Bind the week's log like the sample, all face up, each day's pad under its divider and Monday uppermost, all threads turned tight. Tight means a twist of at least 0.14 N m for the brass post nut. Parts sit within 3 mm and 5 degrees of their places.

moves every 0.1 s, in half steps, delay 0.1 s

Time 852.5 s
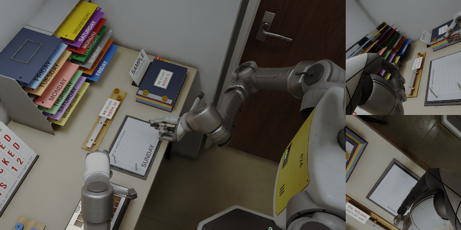C555 R501751419408525530524597492000t517542634i518560635m507546579r489543571e591738465 L467742366495596526520527406000t525434595i524440609m506457569r489459563e493661254

R440484614501500503500 Lt499501509
R441484612501498503500e514450545 Lt499500508
R438484613501498503500 Lt499500510
R438486613501500503500 Lt499501508
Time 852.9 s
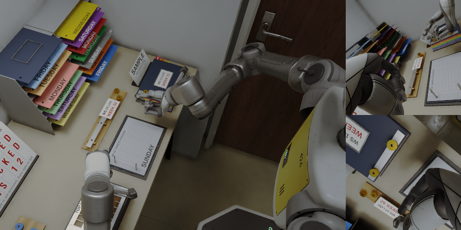C555 R488748443408523530522597493000t517539635i518562636m507547580r489543572e594726477 L467742366495596526520527406000t525434594i524440609m506457569r489459563e493661254

R441486612501500503500 Lt499500510
R442488608501500503500 Lt499501508
R443492602501500503500 Lt498504511
R447498593e477480503 Lt499502510
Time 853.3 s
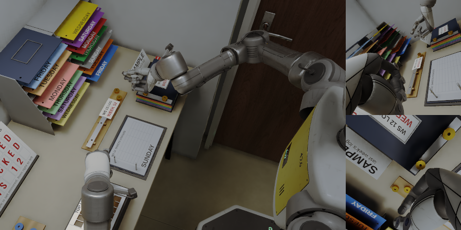C555 R475746467407521530520598494000t517539635i518562636m507547580r489543572e594716483 L467742366495596526520527406000t525434595i524440609m506457569r489459563e493661254

R449504587e473486497 Lt499501508
R454508580 Lt499502510
R453508576 Lt498504511
R463508563 Lt499500508
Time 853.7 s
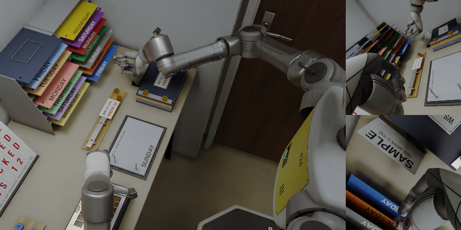C555 R464746486407521530520598494000t517539635i518562636m507547580r489543572e589712484 L467742366494596526520527406000t525434595i524440609m506457569r489459563e493661254

R473504545 Lt499500509
R488504523
R497500507 Lt498504511
Li499509465
